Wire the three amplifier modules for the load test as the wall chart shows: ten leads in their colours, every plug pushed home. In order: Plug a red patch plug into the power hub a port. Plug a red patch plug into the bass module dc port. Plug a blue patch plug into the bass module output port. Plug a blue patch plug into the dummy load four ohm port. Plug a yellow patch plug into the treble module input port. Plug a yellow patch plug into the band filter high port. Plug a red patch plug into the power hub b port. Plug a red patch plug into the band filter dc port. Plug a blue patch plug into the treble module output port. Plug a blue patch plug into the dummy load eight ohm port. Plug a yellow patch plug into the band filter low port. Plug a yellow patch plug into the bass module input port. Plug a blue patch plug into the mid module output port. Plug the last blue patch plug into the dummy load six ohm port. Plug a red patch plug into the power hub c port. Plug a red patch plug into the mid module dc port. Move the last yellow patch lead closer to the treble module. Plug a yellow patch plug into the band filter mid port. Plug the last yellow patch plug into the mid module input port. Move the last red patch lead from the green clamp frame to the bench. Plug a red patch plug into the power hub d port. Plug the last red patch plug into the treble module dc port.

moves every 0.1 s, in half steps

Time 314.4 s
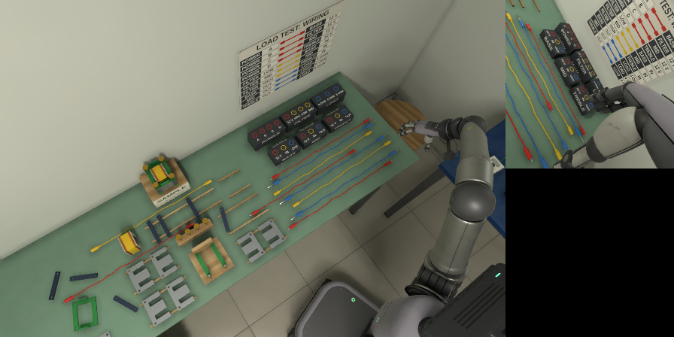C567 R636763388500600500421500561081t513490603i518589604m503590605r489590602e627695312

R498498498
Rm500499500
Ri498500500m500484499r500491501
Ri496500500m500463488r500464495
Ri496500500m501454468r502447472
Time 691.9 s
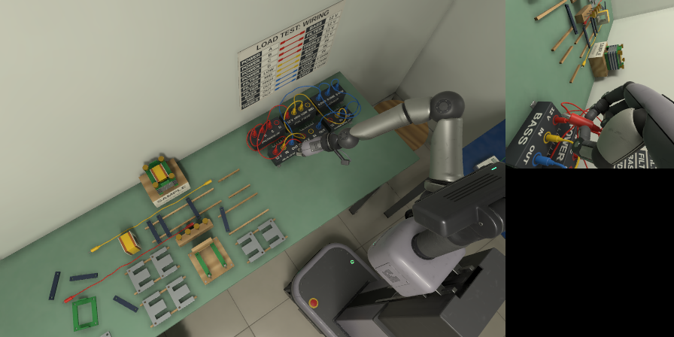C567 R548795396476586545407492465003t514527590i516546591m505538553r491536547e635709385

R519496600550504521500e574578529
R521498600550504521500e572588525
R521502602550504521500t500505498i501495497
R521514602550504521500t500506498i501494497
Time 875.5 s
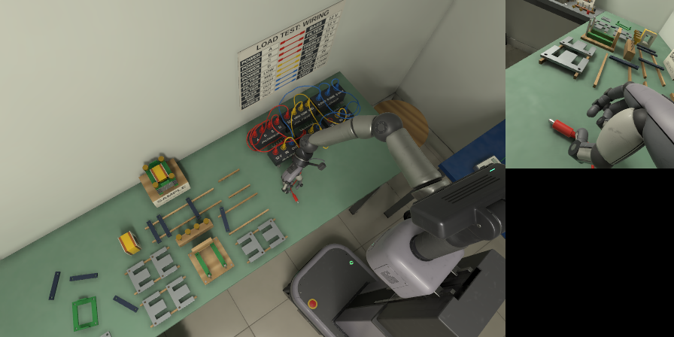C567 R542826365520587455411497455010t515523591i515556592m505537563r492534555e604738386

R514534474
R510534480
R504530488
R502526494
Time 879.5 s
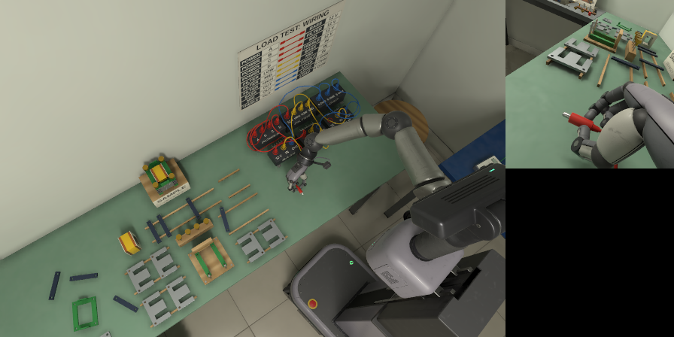C567 R545824366520587455411497455002t514527590i516547592m505538553r492536547e613741389

R508482510510502504500
R514466524518502508500e560492513
R522446538528504512500
R527434550536506518500
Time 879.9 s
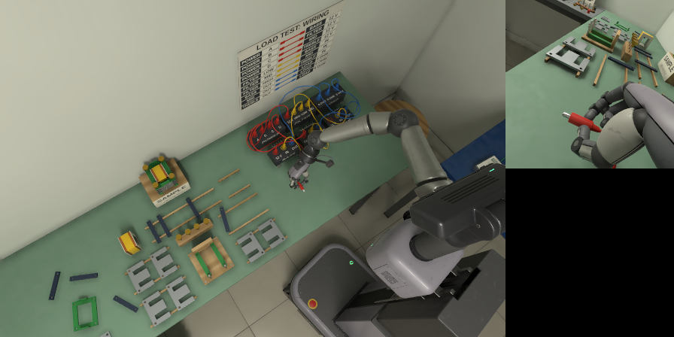C567 R547820369517591462410498456002t514527590i516547592m505538553r492536547e620740391

R531426558542506519500t499504498
R533424560544506519500t499506498i501494497
R535426564546506519500t500507497
R537432566546506519500i501493496
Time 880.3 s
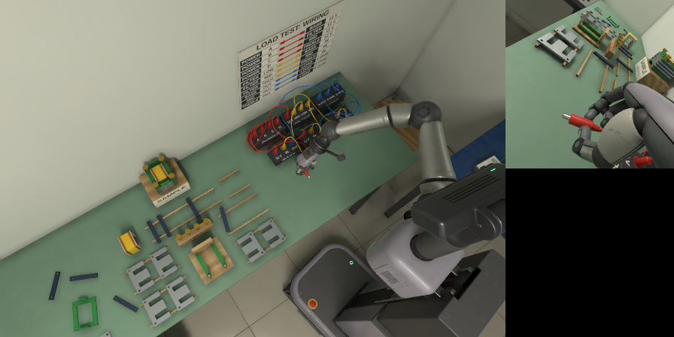C567 R552809380505598483409498459002t513528590i516546591m505538553r492536547e632729391

R539438569546506519500t501508496i501492495
R541446571546506519500t501509496i501491495
R541452575546504519500i502491495
R543460577546504521500m500500499
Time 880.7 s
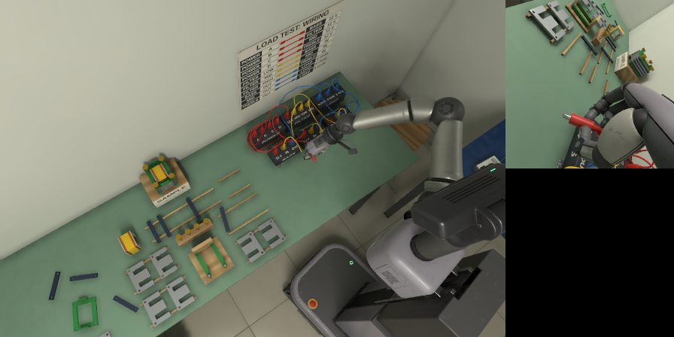C567 R557800392494599508408497461002t513528590i516546591m505538553r492536547e644721389

R543468581546506521500
R545476583546506521500i502492495
R545482587546506519500t501507497i501494497r500501499
R547488589546506519500t501506497i500495497
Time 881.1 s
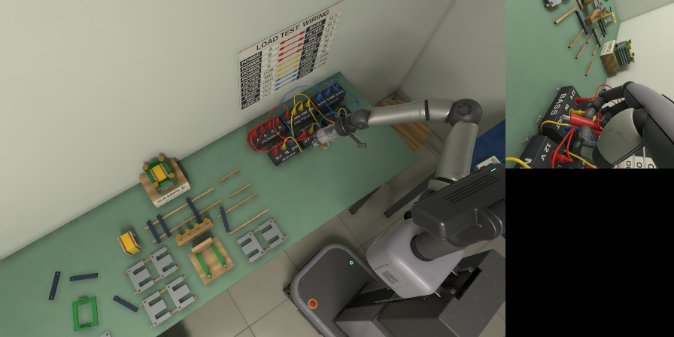C567 R564796406483593532407495463002t512528590i518546591m505538552r492536547e654719385

R547492591546506519500t501504498i499497498
R549496593546506519500i500496498m500500501
R549496593548506519500r500500501
R549498595548506519500
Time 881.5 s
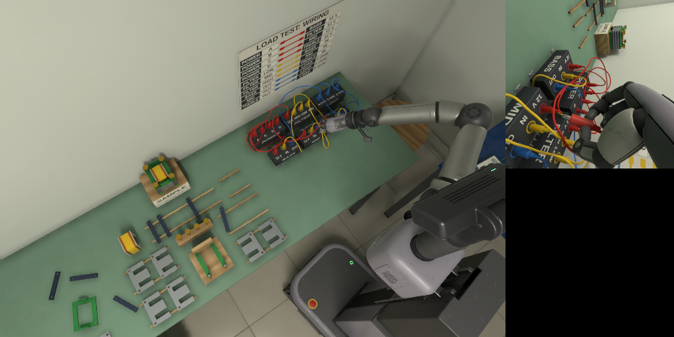C567 R571795422474580554407494465002t513527590i516546591m505538553r492537547e661721383

R547500595548506519500e530528494
R547506595546506519500
R547526593544506519500
R543548583540506517500
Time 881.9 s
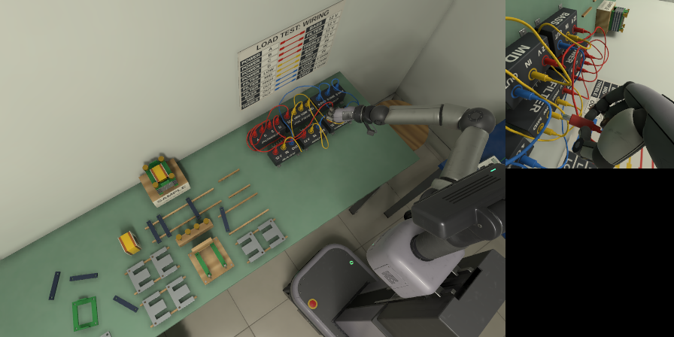C567 R577794435469563571406492466002t513527590i516546591m505538553r492537547e665727383

R531570560530504514500
R518580536520504508500t501505498i501495498
R508578516510502504500
R504568504t501504498i501496498
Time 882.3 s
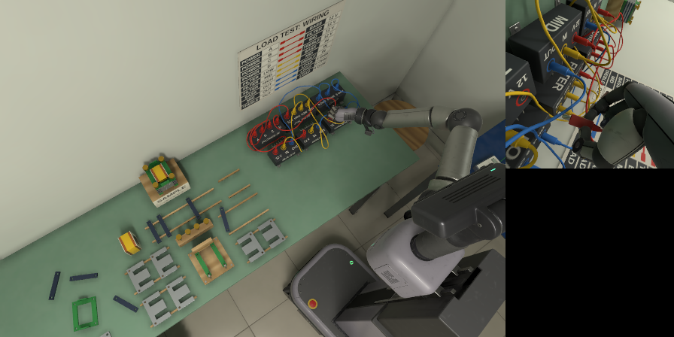C567 R582804445467549580406491467002t513527590i516546592m505538553r492537548e660732387

R500554498
R500542496
Rr500499500
Rt502505499i500495498
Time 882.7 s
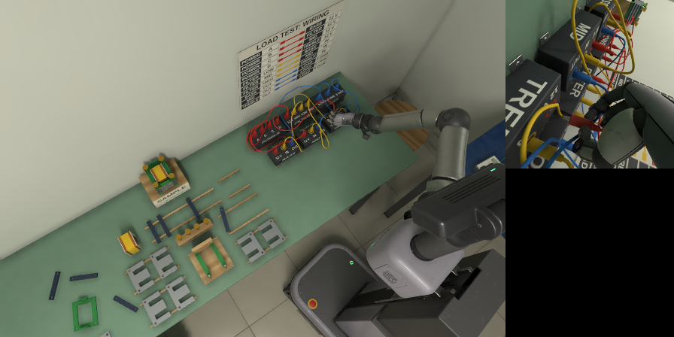C567 R582814446467548581406491467002t513527590i516546591m505538553r492536548e655735389

hold
hold
hold
R498502500498500506500
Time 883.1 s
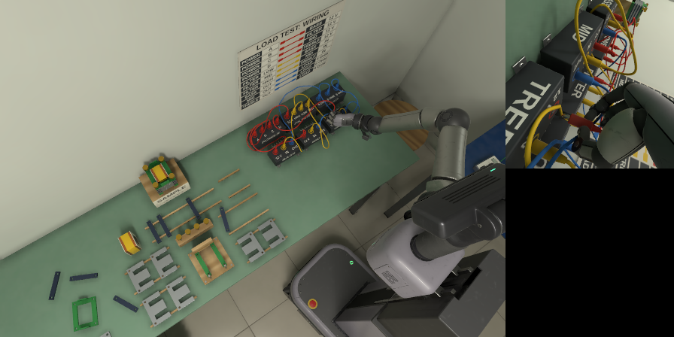C567 R582814446467548581406491467002t514527591i515546592m505538553r492536548e655736389

R498506500498500512500
R498510500498500512500
R498512498
R492508488
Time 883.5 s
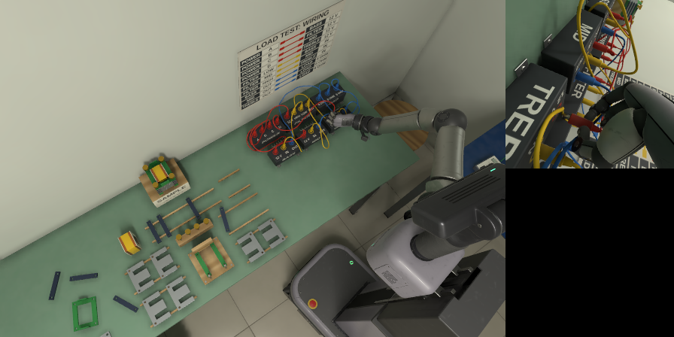C567 R582815446464547580407485467002t514527591i515546592m505538553r492536548e653737390

R488506476500500502500
R484500468
R484500466
R486498474
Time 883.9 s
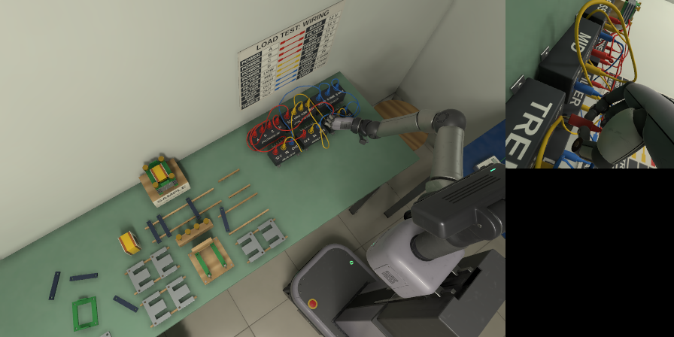C567 R580816442464547580407484467002t514527591i515546592m505538553r492536548e653738390

R492498486
R500494504
R510492518
R514490528
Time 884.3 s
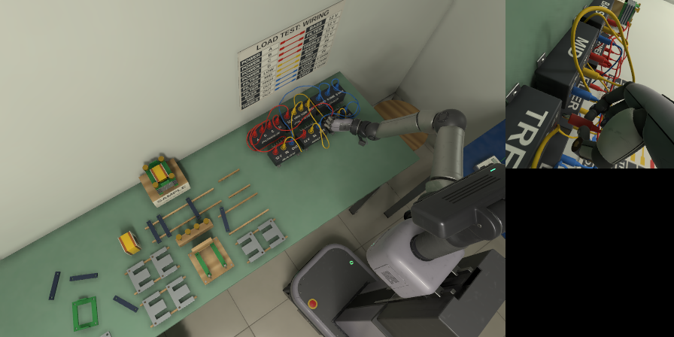C567 R579816442464547580407484467002t514527591i515546592m505538553r492536548e653738390

R516488528
R512490522
hold
hold
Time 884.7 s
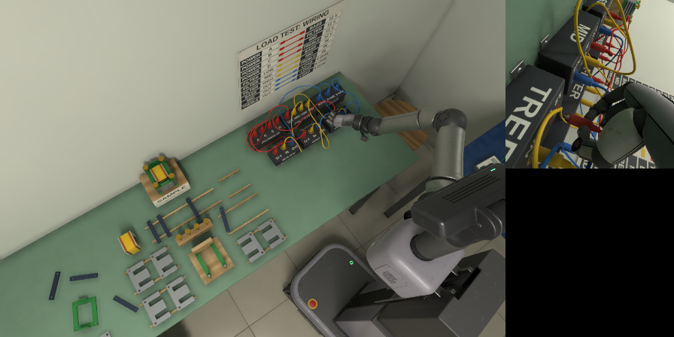C567 R582815446464547580407484467002t514527591i515546592m505538553r492536548e653737389

hold
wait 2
R500500498
R500504498
R500508498
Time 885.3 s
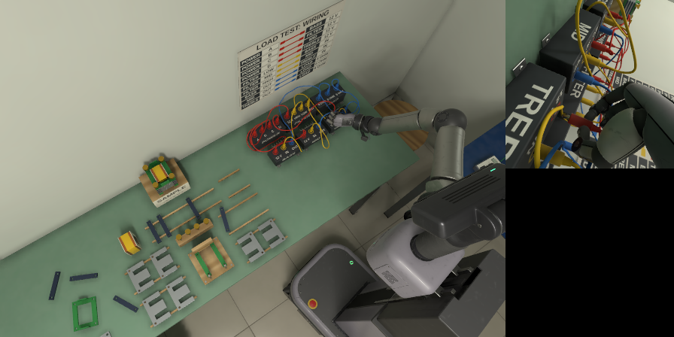C567 R582815446464547580407484467002t514527591i515546592m505538553r492536548e653737389

R500512498
R500514498
R500514498
R500514498
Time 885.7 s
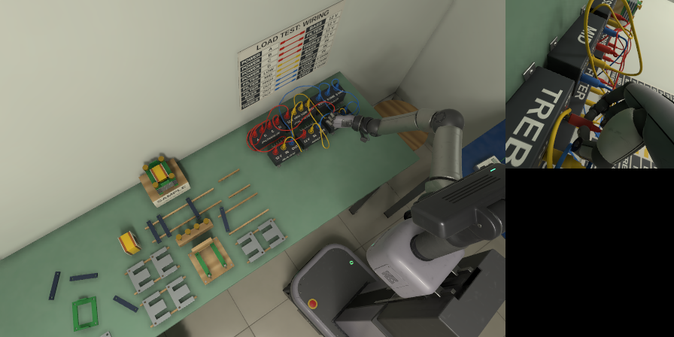C567 R582817446464547580407484467002t514527591i515546592m505538553r492536548e652738390

R500510498
Rt502507497i501494497
Rt502508497i501493496
Rt502509497i501492496
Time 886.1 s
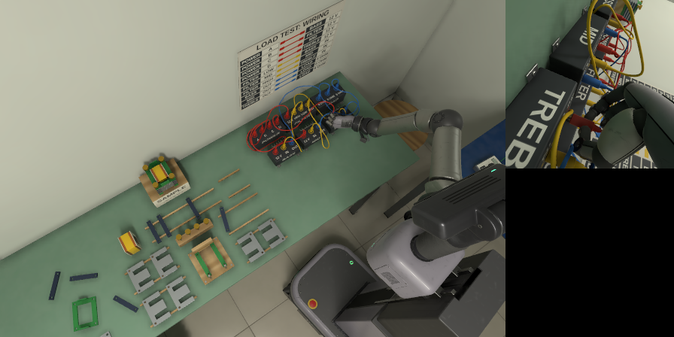C567 R582818446463547581407484467002t513528590i515546592m505538553r492536548e651739390

Rt502509496i502491495
Rt503510496i502490495r500501499
Rt503513494i502488493
R500506498498500504500t504518490i503484488
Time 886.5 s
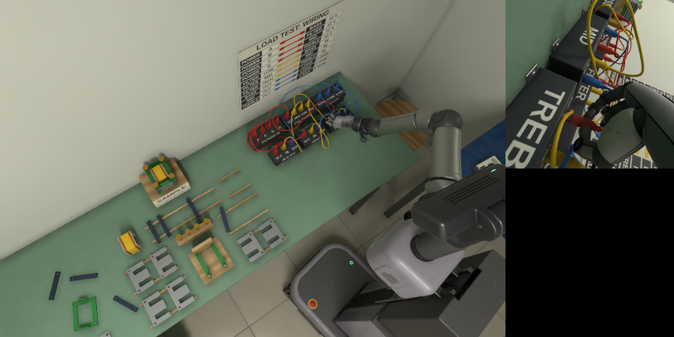C567 R582818446463547581407484467001t513528590i517546592m505538553r492537547e651739390

R500506498496500510500i503483488
R500510498494500514500t504519489
R498514496494500516500
R500516496494500516500
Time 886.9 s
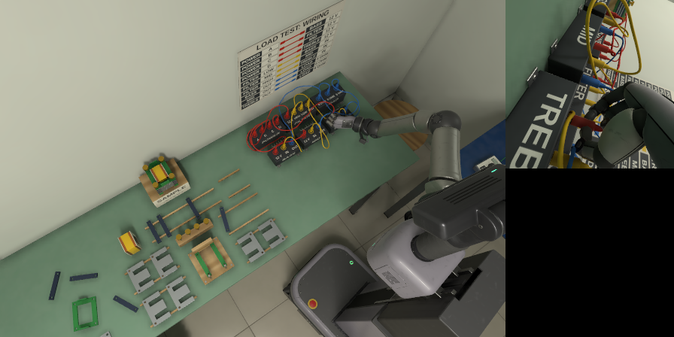C567 R582818446460546580408477468001t511529590i516546592m505538553r492537547e651741390

R502518496494500516500
R504520500494500516500
R502522504492500514500
R498522506494500510500
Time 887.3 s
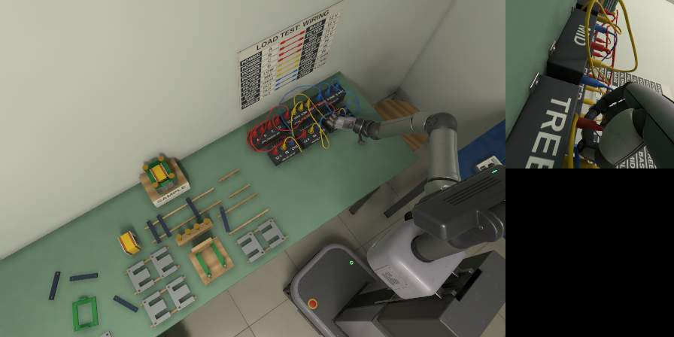C567 R582819446456544578411468468000t510529590i516546592m505538553r492537547e649744391

R496524504
R496518502
R500516498
hold
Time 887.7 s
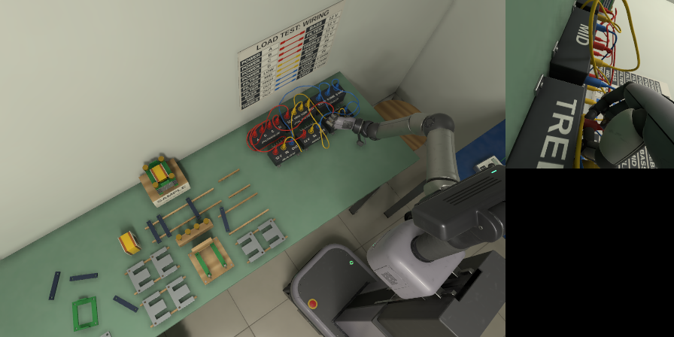C567 R582820446455544578412465469000t509530589i516546591m505538553r492537547e648745391

hold
R500504498502500488500t507515492i503485490r500499501e512494498
R500496498506500478500t506508496i501493495m500500503r500498504
R500494498508500470500t504499500i499504499m500499506r500498506
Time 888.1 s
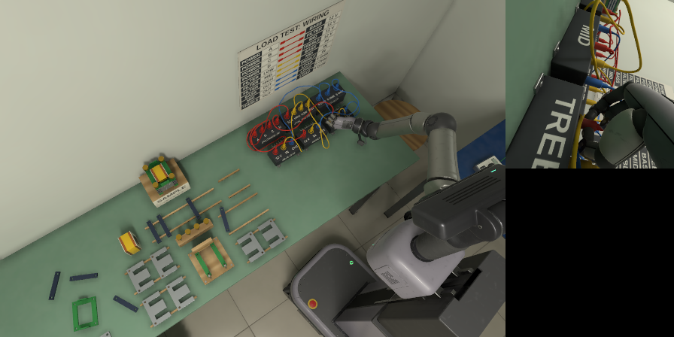C567 R582820446458545579410471468000t510529590i516547591m505537555r492535549e649744391

R500494498510498468500t504496501i499508501m500499505r500500506
R500494498508498476500t504495501i499508501r500499505
R500490496t504496501m500500502
R506484484502500494500i500501500m500500504
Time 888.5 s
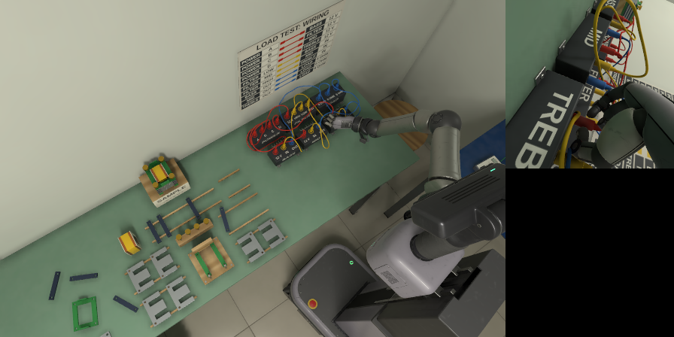C567 R582819446463547580407484467009t515525591i515555592m505536560r492534555e651740390

R510472474t501500500
R512456470t499501500
R510436472
R506412480
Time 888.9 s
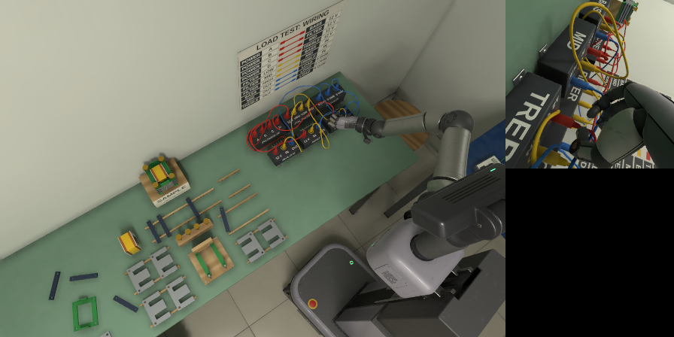C567 R584812442464547580407484467008t514525591i515554592m505536562r492534555e658737388

R504394486t499495500i499504500e589484455
R504384482500500502500t499492501i499506500
R502386470498498506500e619568424
R499402452496498510500t500497500e611610415
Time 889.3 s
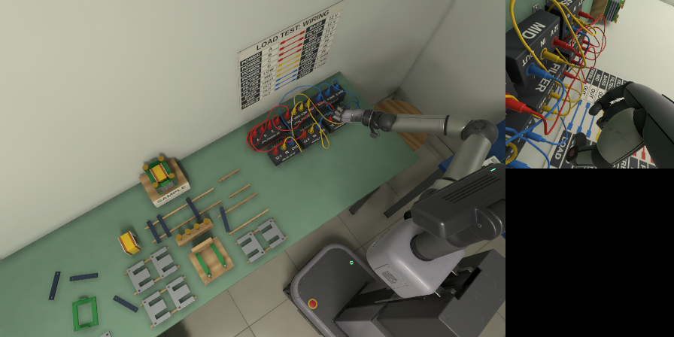C567 R585795439463547580407483467018t514518591i514560592m505536563r492534555e674737380

R501420440496500514500i500501500
R509436436496504516500
R515448434496504516500
R513458428496502518500
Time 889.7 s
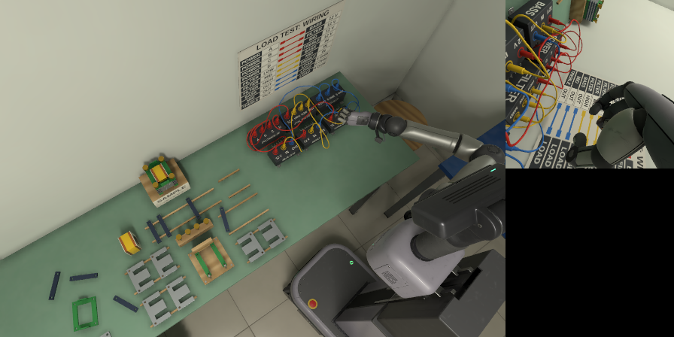C567 R586786430460547579409475468018t514518591i514560592m505536563r492534555e686754367

R511466430496500516500
R507472438496500516500
R503480456
R500488474
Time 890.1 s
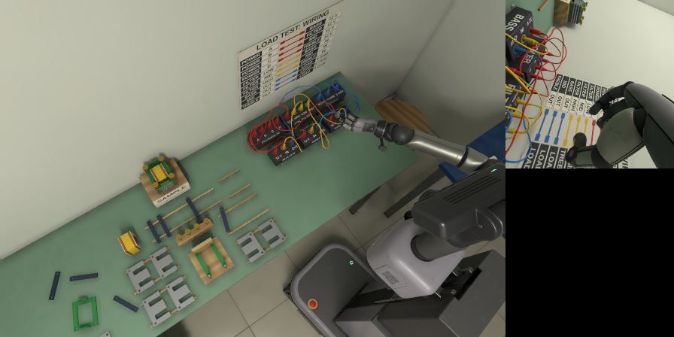C567 R588782421456545578411467469018t514518591i514560592m505536563r492534555e691761358

hold
hold
R498500498
hold
hold
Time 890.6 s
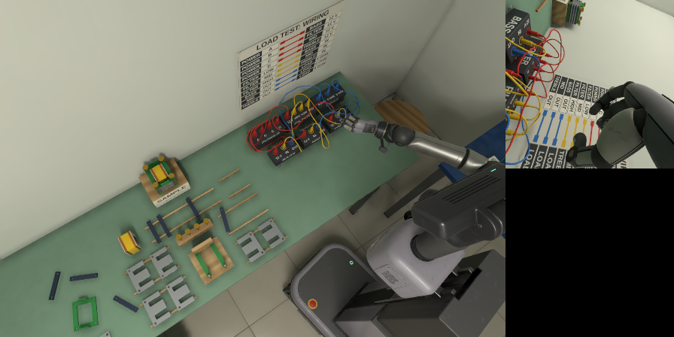C567 R588781419455544578411466469018t514518591i514560592m505536563r492534555e692761357

hold
hold
hold
hold
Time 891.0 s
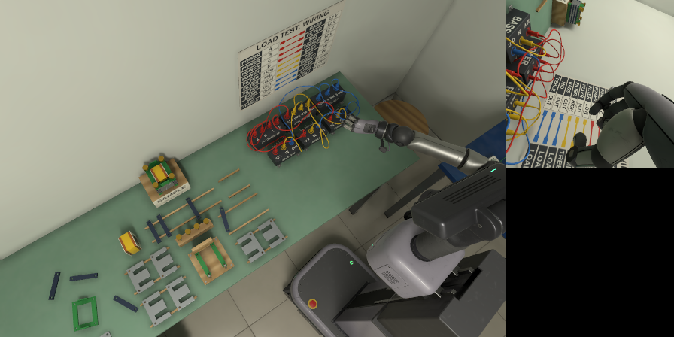C567 R588781419455544578411466469018t514518591i514560592m505536563r492534555e692761357

hold
hold
hold
hold
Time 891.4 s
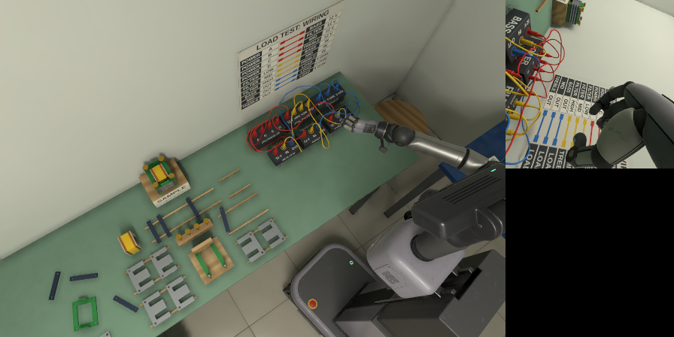C567 R588781419455544578411466469018t514518591i514560592m505536563r492534555e692761357

done
